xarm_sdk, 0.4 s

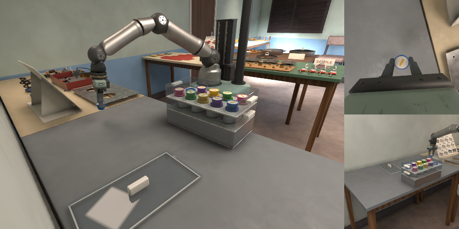R 709 -170 89, 13 -5 -99, -32 -95 0, 40. Base. Camera 1042 649 405, -64 -64 -43, -69 72 -4
arm.set_servo_cartesian([709.2, -169.8, 88.8, 180.0, -8.1, -18.6])
arm.set_gripper_position(306)
base.move(0.0, 0.0, 0.0)

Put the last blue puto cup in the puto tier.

arm.set_servo_cartesian([637.2, -97.4, 140.5, 180.2, -8.0, -24.7])
arm.set_gripper_position(293)
base.move(0.0, 0.1, 0.0)
